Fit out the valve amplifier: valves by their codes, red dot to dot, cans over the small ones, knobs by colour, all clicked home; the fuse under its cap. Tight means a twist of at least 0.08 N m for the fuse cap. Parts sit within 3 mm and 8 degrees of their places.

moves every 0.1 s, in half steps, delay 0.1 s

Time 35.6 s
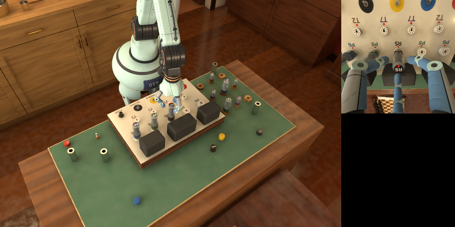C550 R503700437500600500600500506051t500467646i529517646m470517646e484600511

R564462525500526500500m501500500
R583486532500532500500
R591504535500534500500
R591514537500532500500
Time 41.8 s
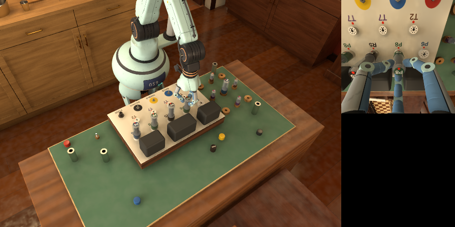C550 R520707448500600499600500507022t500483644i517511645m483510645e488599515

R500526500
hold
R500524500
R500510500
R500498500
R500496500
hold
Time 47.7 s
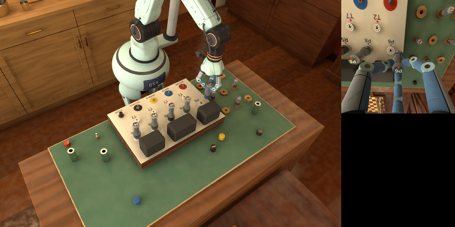C550 R543699463500600500599500511023t500482645i517510645m483510645e492597521

R477510486i462478468
R489508493t500527484i465480473m534481474
R498504498498500502500t500522488i470482479m529484480
hold
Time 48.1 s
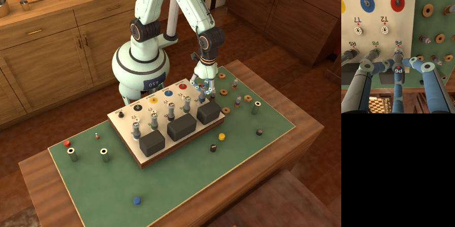C550 R538700460500600500600500507023t500482645i517510645m483510645e490597521

hold
hold
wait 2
R500506502
R500514502500502500500
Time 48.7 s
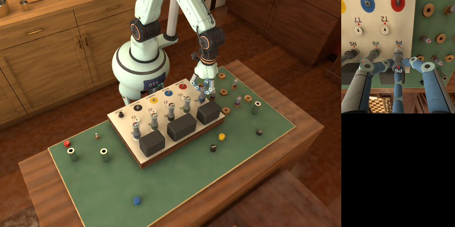C550 R538700460500600500600500507023t500481645i517510645m483510645e491597521

R500520502
R500524502
R500526500
R500528500t500524486i468482476m531483478
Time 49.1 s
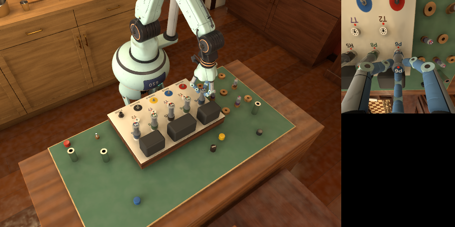C550 R538704461500600500600500506023t500481645i517510645m483510645e492598520

R500530500t500527484i464480472m534481474
R500528500t500531480i462478467m537479469
R498526502t500532479i461477465m538478466
Rt500531479
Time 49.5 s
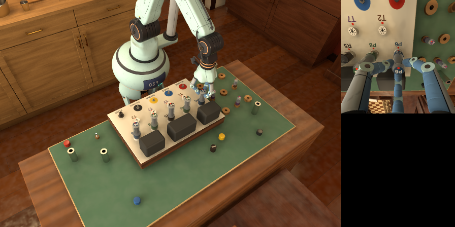C550 R538706461500600499600500506022t500482644i517510645m483510644e492598519

R500526500m538478467
hold
R500522500
R500510500
R500496500
R500494500
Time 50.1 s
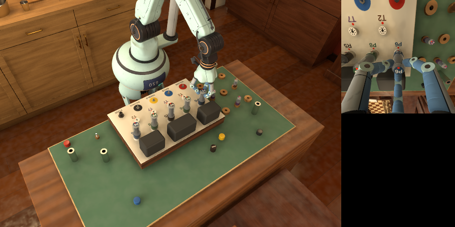C550 R538706461500600500600500506022t500482644i517510645m483510644e492598519

Rt500529481i463478468m536479469
Rt500530481i462478468m537479469
Rt500531479i461477465m538478466
Rt500525485i468481476m531482477
R498498502t500509496i488493494m512493494
R498500500t500499500i501500500m499500500
Rt500497500i502501500m498501500
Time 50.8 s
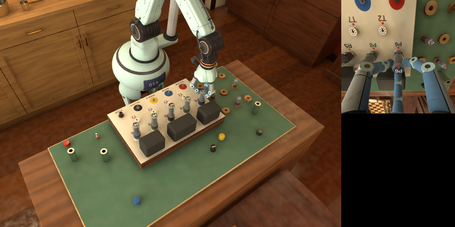C550 R538706461500600500600500506024t500481645i518510646m482510645e492598519

Rt500495500i503502500m496502500
Rt500491500i507504500m493504500
R500496502t500492501i509505501m493504501
R500474502500498500500t500494501i506503501m495503501
